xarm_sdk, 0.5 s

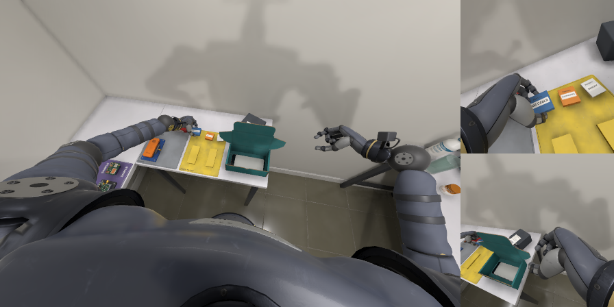R 472 -239 289, -2 71 -71, 100 3 0, 18, tips 15 24 124, 16 70 125, 6 44 75, -10 40 66, -22 39 60. L 578 318 55, 2 -29 -96, -100 -9 0, 26, tips 15 -17 124, 15 -73 125, 6 -44 67, -10 -40 60, -21 -39 54. Base. Head 12 62. Camera 113 14 767, 45 10 -89, 21 -98 0
right.set_servo_cartesian([471.7, -238.9, 288.8, 179.7, -45.2, 92.0])
right.set_gripper_position(156)
right.move_thumb(15.1, 24.0, 124.0)
right.move_index(15.7, 69.8, 124.9)
right.move_middle(6.1, 43.7, 74.6)
right.move_ring(-10.1, 40.1, 65.6)
right.move_little(-21.5, 39.2, 60.0)
left.set_servo_cartesian([578.0, 317.5, 54.7, 179.8, -16.9, -84.6])
left.set_gripper_position(233)
left.move_thumb(14.7, -16.9, 124.1)
left.move_index(15.2, -72.7, 124.9)
left.move_middle(6.4, -43.7, 67.3)
left.move_ring(-9.7, -40.1, 59.6)
left.move_little(-21.0, -39.3, 54.2)
base.move(0.0, 0.0, 0.0)
head.move(12.3, 62.4)

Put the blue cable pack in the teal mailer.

right.set_servo_cartesian([471.5, -239.0, 288.9, 179.7, -45.1, 92.0])
right.set_gripper_position(155)
right.move_thumb(15.2, 23.7, 124.0)
right.move_index(15.5, 69.9, 124.9)
right.move_middle(6.0, 43.8, 74.1)
right.move_ring(-10.1, 40.2, 65.4)
right.move_little(-20.8, 39.3, 59.6)
left.set_servo_cartesian([493.0, 260.2, 104.1, 180.0, -17.0, -86.3])
left.set_gripper_position(104)
left.move_thumb(15.3, -29.1, 122.4)
left.move_index(16.4, -61.7, 122.9)
left.move_middle(6.4, -43.7, 63.3)
left.move_ring(-10.1, -41.5, 56.7)
left.move_little(-21.2, -40.6, 51.5)
